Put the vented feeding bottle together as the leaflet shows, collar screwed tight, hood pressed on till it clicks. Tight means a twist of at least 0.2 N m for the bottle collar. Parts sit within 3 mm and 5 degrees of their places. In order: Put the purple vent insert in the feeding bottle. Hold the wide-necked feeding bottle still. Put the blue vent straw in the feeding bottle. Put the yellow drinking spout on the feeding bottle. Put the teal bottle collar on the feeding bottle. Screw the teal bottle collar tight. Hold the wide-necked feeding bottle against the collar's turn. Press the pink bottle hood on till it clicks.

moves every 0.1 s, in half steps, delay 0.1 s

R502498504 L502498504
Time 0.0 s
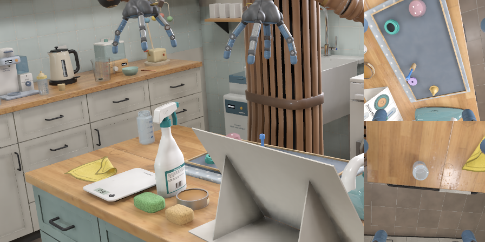C515 R463565758502599486400501491195t500390679i609500679m500609679r391500679e422519861 L561573689487599494536510593195t500610679i610500679m500390679r390500679e662552703

hold
L500504500499496503500
L500512496500490504500
L500520491500482509500
L500528485499476512500e513530534
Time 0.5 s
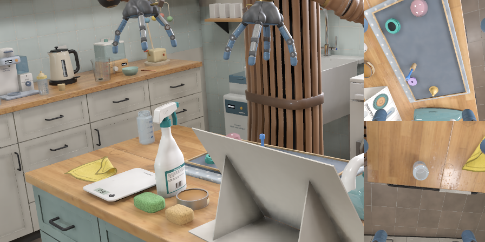C515 R463565758502599486400501491195t500390679i609500679m500609679r391500679e422519861 L561575688485599494530511595195t500610679i610500679m500390679r390500679e663556707

L501534482498472514500e517534543
L501538478498468519500e516542554
L501540473498462521500e513552562
L502540471497460521500e509556566
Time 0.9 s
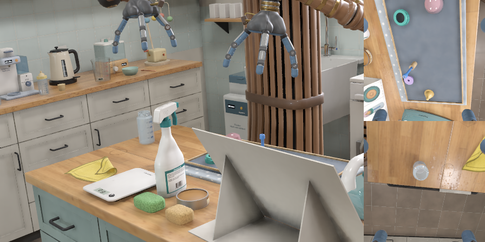C515 R463565758502599486400501491195t500390679i609500679m500609679r391500679e422519861 L560583683475596489506513599195t500610679i610500679m500390679r390500679e667565718

L501542469495460522500e504558571
L503540468495458522500e499558575
L503534468493458523500e495556575
L503530468492462521500e489552571
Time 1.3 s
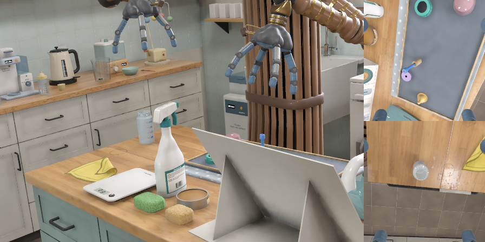C515 R463565758502599486400501491195t500390679i609500679m500609679r391500679e422519861 L560592675465591477473514595195t500610679i610500679m500390679r390500679e668577735

L505526467492464521500e486546566
L505520469491466519500
L504514476492472517500
L503508479493476514500
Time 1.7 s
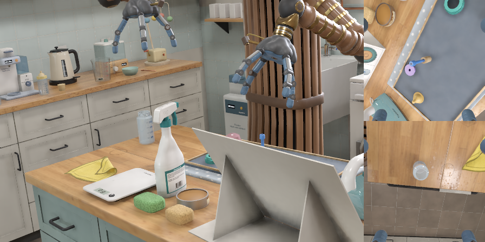C515 R463565758502599486400501491195t500390679i609500679m500609679r391500679e422519861 L561598666460584463447512584195t500610679i610500679m500390679r390500679e664587748

L503504483494480511500e485522529
L502502490495486509500
L503500497
L502500499498498501500
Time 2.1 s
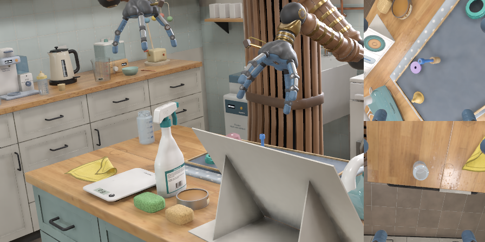C515 R463565758502599486400501491195t500390679i609500679m500609679r391500679e422519861 L561599662458579455436510576195t500610679i610500679m500390679r390500679e662590754

hold
hold
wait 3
L501496506
L502494508
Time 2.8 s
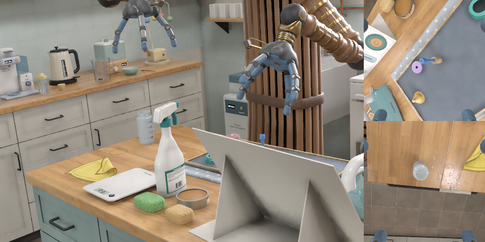C515 R463565758502599486400501491195t500390679i609500679m500609679r391500679e422519861 L561599662459579455436510576195t500610679i610500679m500390679r390500679e662590754

hold
hold
hold
R501508511496498502500t500504500i496500500m500496500r504500500 L501504488502506495500t500495500i495500500m500505500r505500500
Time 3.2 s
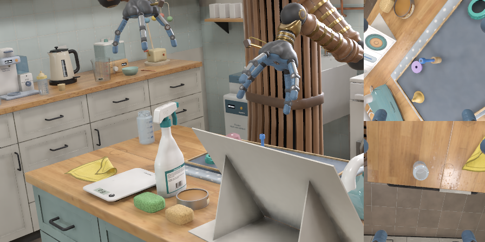C515 R463565758502599486400501491195t500390679i609500679m500609679r391500679e422519861 L561599663459579455436510576195t500610679i610500679m500390679r390500679e662590754

R499520518491494504500t500510500i490500500m500490500r510500500 L502508475504512489500t500490500i490500500m500510500r510500500
R498534529483490506500t500511500i489500500m500489500r511500500 L502512466505518487500t500489500i488500500m500512500r512500500
R499546540477486508500t500509500i490500500m500490500r510500500 L502512462507520486500t500491500i489500500m500511500r511500500
R499560551472480511500t500505500i496500500m500496500r504500500e509566610 L503512459506522484500t500494500i489500500m500511500r511500500
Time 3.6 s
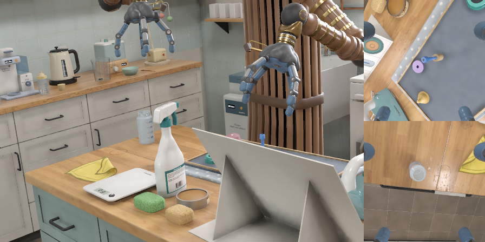C515 R462572763499597475401495484175t500402679i597500679m500597679r403500679e422527873 L561602655461585463447512584174t500597679i596500679m500404679r404500679e663584741

R501570559468478512500t500499500i497500500m500497500r503500500e520576634 L503512459506522484500t500495500i489500500m500511500r511500500
R500572562466478513500t500507502i482500502m500482502r518500502e534578645 L503512459506520484500t500494500i489500500m500511500r511500500
R498570558466478513500t500500499i499500500m500499500r501500500e535542649 L501512460506520484500t500493500i489500500m500511500r511500500
R499570555466478511500t500505500i493500500m500493500r507500500e531492649 L501514460507520486500t500492500i489500500m500511500r511500500
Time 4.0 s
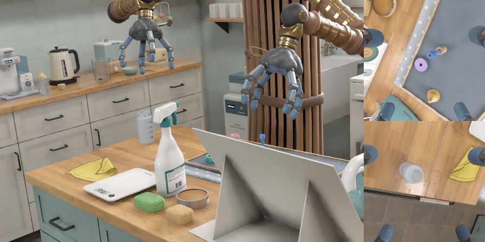C515 R462587774496588452407479471159t500407680i586500681m500586681r414500681e428540904 L562605646467591474463513592153t500589679i583500679m500417679r417500679e664574725

R500570557467478511500t500498498i508500498m500509498r491500498e537482643 L503514459505520487500t500492500i488500500m500511500r512500500e480470443
R497574561468478512500t500499500i506500499m500506499r494500499e561512642 L503514459504522485500t500491500i488500500m500512500r512500500e468484449
R496578563470478512500 L502512462506522484500t500491500i488500500m500512500r512500500e465480448
R496580563469478510500t500499500 L500514467506520484500t500491500i488500500m500512500r512500500e461482450
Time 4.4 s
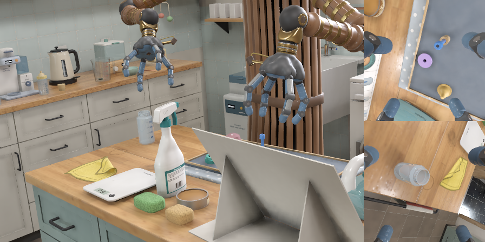C515 R462603785498573432415462463169t500406679i594500679m500594679r406500679e441542934 L562609637474595484481512597128t500578679i569500679m500431679r431500679e658568713

R496582563469480510500 L500514467505520482500t500491500i488500500m500512500r512500500e457488454
R494584564469480510500 L500514471505522482500t500490500i488500500m500512500r512500500e459484455
R494584564470480512500 L499514474506520484500t500488500i488500500m500512500r512500500
R493580561474482510500 L499520474505516487500t500488500i487500500m500513500r513500500
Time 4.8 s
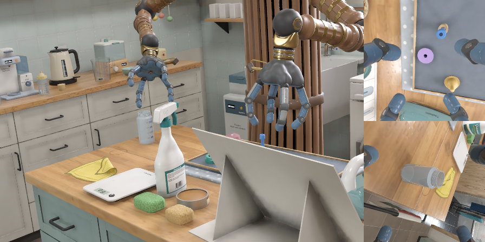C515 R462620797504555417426446461169t500405679i595500679m500594679r405500679e455543953 L563613630484598492498508600101t500566679i554500679m500445679r446500679e651564704

R494570553477484508500 L499528474503514488500t500488500i487500500m500513500r513500500
R495554542481486507500 L498532477502512490500t500487500i494500500m500506500r506500500
R498538529486490504500 L498534481502512490500t500487500i494500500m500506500r506500500
R499520518495494503500 L497536488502512490500t500487500e466506485
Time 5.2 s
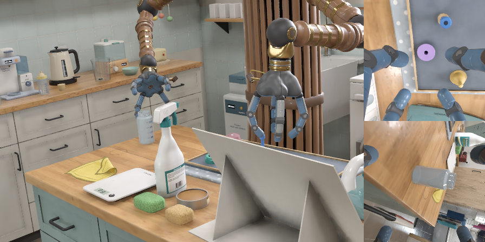C515 R461632806510542410433436463169t500405679i595500679m500594679r405500679e456541954 L562620625492600496509504600073t500549679i543500679m500456679r457500679e645560697

L495538494502512490500t500495498i489500497m500511497r511500497e459522492
L497540497502512490500t500498500i499500500m500501500r501500500e462518493
L497540497502512490500t500498500m500499500
L497538499502508495500i504500501r496500501
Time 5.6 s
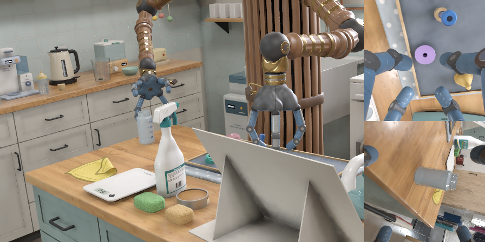C515 R461633807510542410433436462169t500405679i595500679m500594679r405500679e455541954 L561629623499600500518501598062t500543679i539500679m500461679r461500679e638563696

L498534501
L501532502
L501530502
L501532502
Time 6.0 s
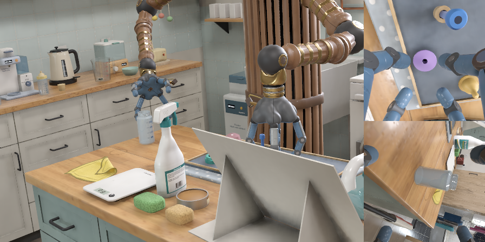C515 R461633807510542410433436462169t500405679i595500679m500594679r405500679e455541954 L561637623499600500520500598062t500541679i541500679m500459679r459500679e636565696

L502534504
R501500502 L499532503
L501526502
L501516502
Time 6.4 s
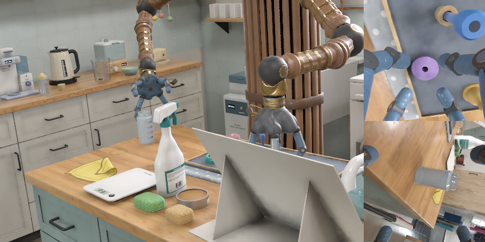C515 R461633807510542410433436462169t500405679i595500679m500594679r405500679e455541954 L561645623499600500519500598062t500541679i541500679m500459679r459500679e634568697

hold
hold
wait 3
R502498504
hold
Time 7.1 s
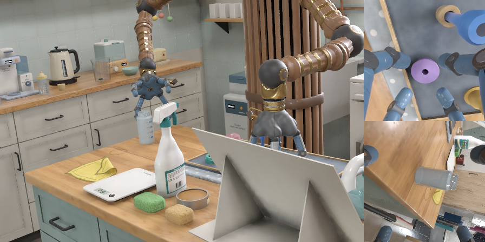C515 R461633807510542410433436462169t500405679i595500679m500594679r405500679e455541954 L561645623499600500519500598062t500541679i541500679m500459679r459500679e634568698

hold
L502502504499488498500t500498500i498500500m500501500r502500500
L503506505499476498500t500499500m500502500
L501510506500480500500t500496499i493500498m500506498r507500498
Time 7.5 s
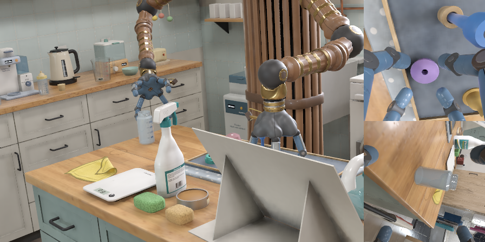C515 R461633807510542410433436462169t500405679i595500679m500594679r405500679e455541954 L561646623500600500511500599060t500539679i540500679m500460679r461500679e634569698

L502514504500488500500t500497500i497500500m500503500r503500500
L502516504500494500500t500497499i496500499m500503499r504500499
L502514504t500499501i501500501m500500501r499500501
Lt500499499i498500499m500502499r502500499
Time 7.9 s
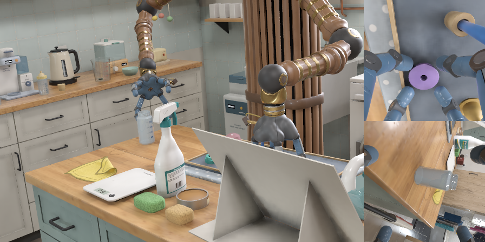C515 R461633807510542410433436462169t500405679i595500679m500594679r405500679e455541954 L561650624500600500505500600053t500536678i536500678m500464678r465500678e633571699

L501500502t500496499i494500498m500506498r506500498
Lt500498500i499500500m500500501r501500500
Lt500498501i498500501m500501501r502500501
L501498502t500498501i499500502m500501502r501500502
Lt500496501i497500501m500503501r503500501
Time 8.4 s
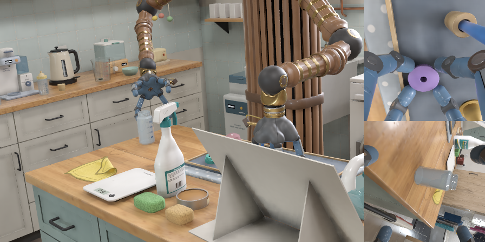C515 R461633807510542410433436462169t500405679i595500679m500594679r405500679e455541954 L561650624500600500505500600047t500533679i533500678m500466678r467500678e633571699

Lt500495500i496500500m500504500r504500500
Lt500495500i495500500m500505500r505500500
Lt500497500i495500500m500502500r505500500
Lt500497498i496500498m500504498r504500498
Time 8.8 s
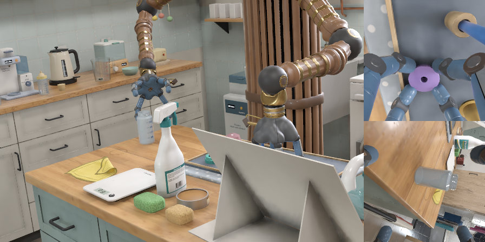C515 R461633807510542410433436462169t500405679i595500679m500594679r405500679e455541954 L561650624500600500505500600040t500529680i530500680m500469680r470500680e633571699

Lt500495497i492500496m500508496r508500496
hold
hold
Li493500497
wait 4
L503498501
hold
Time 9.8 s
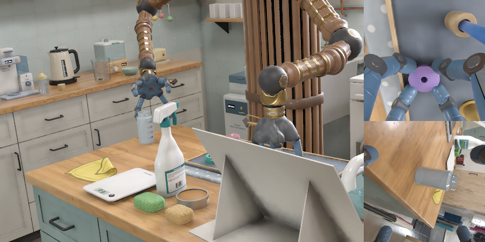C515 R461633807510542410433436462169t500405679i595500679m500594679r405500679e455541954 L561650624500600500505500600039t500529679i529500679m500470679r471500679e633571699

hold
hold
L500474500
L502448499
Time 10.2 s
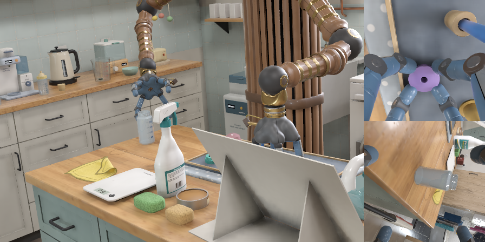C515 R461633807510542410433436462169t500405679i595500679m500594679r405500679e455541954 L561648623500600500505500600039t500529679i529500679m500470679r471500679e633570699

L503426497
L501416497
L501410497
L502412499
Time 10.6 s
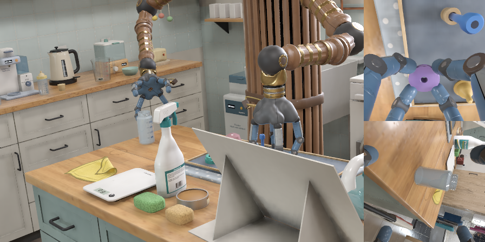C515 R461633807510542410433436462169t500405679i595500679m500594679r405500679e455541954 L562631622500600499505501600039t500529679i529500679m500470679r471500679e637564696

L499424507500498500500e505480487
L495438518497498503500e508496498
L484454538492498510500
L476464557482496519500
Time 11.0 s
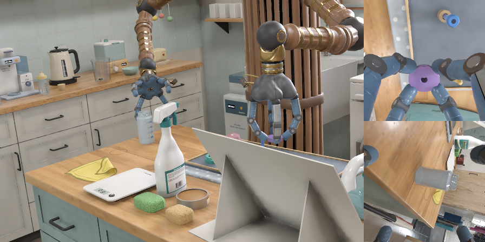C515 R461633807510542410433436462169t500405679i595500679m500594679r405500679e455541954 L560617626496600496504504600039t500529679i529500679m500470679r471500679e640563696

L471474575474496530500
L467478581470496536500
L462482581470496536500
L461486577470494536500
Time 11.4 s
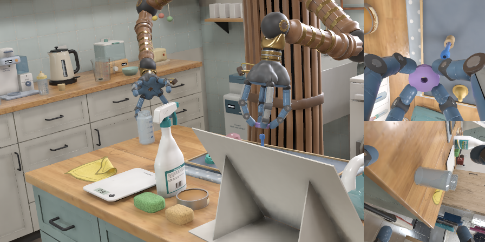C515 R461633807510542410433436462169t500405679i595500679m500594679r405500679e455541954 L552612641474593474497526597039t500529679i529500679m500470679r471500679e650580718

L455488580477494531500
L450488587486494522500
L441488596495494513500
L435490603501492506500
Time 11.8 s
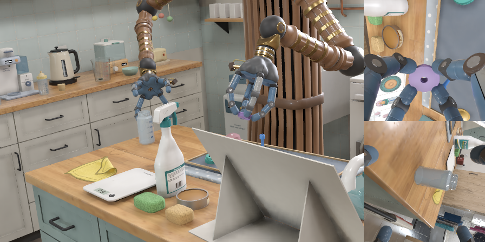C515 R461633807510542410433436462169t500405679i595500679m500594679r405500679e455541954 L540609660460583461486536592039t500529679i529500679m500470679r471500679e647595739

L430492605504490505500
L428492606506490504500e441532520
L426494607506492504500e439528515
L426496607506492504500e433530518
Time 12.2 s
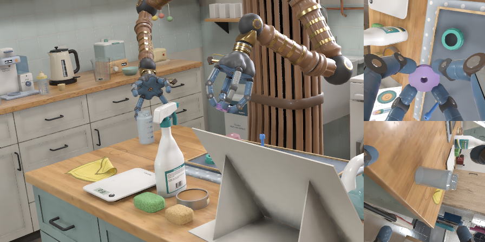C515 R461633807510542410433436462169t500405679i595500679m500594679r405500679e455541954 L524607683460583461478533592039t500529679i529500679m500470679r471500679e635602745

L425498605506490504500e424532522
L422500604507490506500e417532525
L422500602507490506500e412530534
L421502600506490504500e408528544
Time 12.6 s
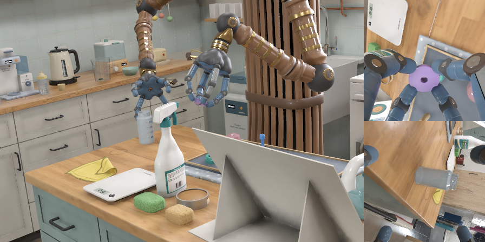C515 R461633807510542410433436462169t500405679i595500679m500594679r405500679e455541954 L507607706460583461470528591039t500529679i529500679m500470679r471500679e618609751

L420502599504490505500e405526557
L418504599504492505500e405524570
L419506597506492504500e403518586
L421508591505492502500
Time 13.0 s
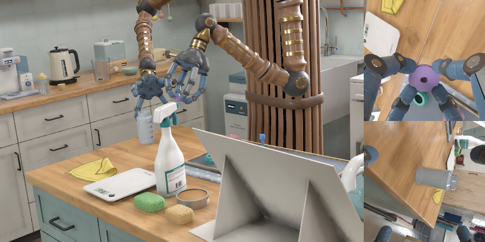C515 R461633807510542410433436462169t500405679i595500679m500594679r405500679e455541954 L488608728460583462463523590039t500529679i529500679m500470679r471500679e598614766

L437506573508492498500
L455504550512496492500
L466504536513498490500
L469504532515496489500
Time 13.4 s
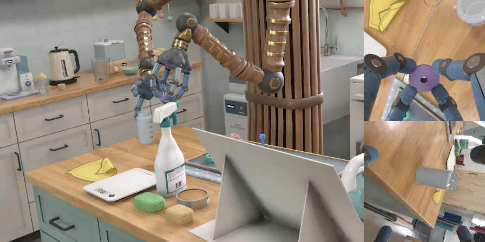C515 R461633807510542410433436462169t500405679i595500679m500594679r405500679e455541954 L477610741466588467460518590039t500529679i529500679m500470679r471500679e578612790

L468504530516496486500
L470504529518498483500
L470502529518498481500
L469502528518496481500e407450561
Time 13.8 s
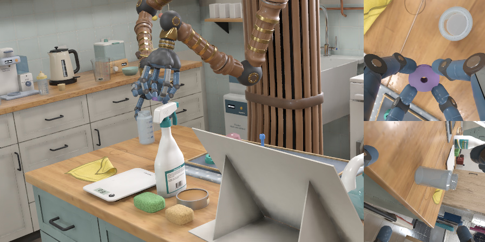C515 R461633807510542410433436462169t500405679i595500679m500594679r405500679e455541954 L470611748478595479460511591039t500529679i529500679m500470679r471500679e558605805

L463506530518496483500e404436573
L461510535520496482500e405424575
L459512536519498480500e408418564
L459518534516498482500e422422551
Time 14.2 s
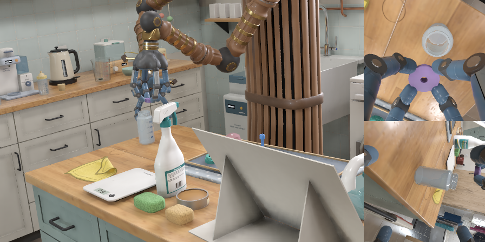C515 R461633807510542410433436462169t500405679i595500679m500594679r405500679e455541954 L461614756493600494459503591039t500529679i529500679m500470679r471500679e538589820

L460528532511496486500e439430545
L473532523507498492500e464450536
L492528510e487474524
L503518501e499492512
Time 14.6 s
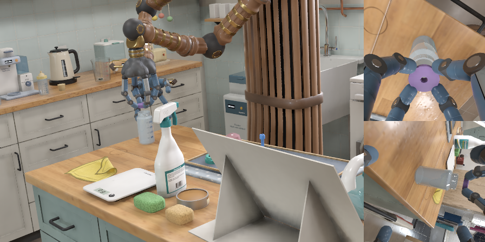C515 R461633807511542410433436462169t500405679i595500679m500594679r405500679e455541954 L455621761501600501458500591039t500529679i529500679m500470679r471500679e529578827

hold
hold
Lt500496498i493500496m501506497r508499496
hold
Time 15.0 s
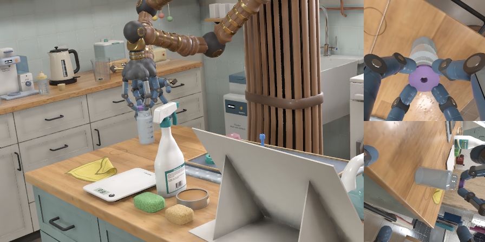C515 R461633807510542410433436462169t500405679i595500679m500594679r405500679e455541954 L455622761501600500458500591039t500529679i529500679m500470679r471500679e530578828

hold
hold
L505500497
hold
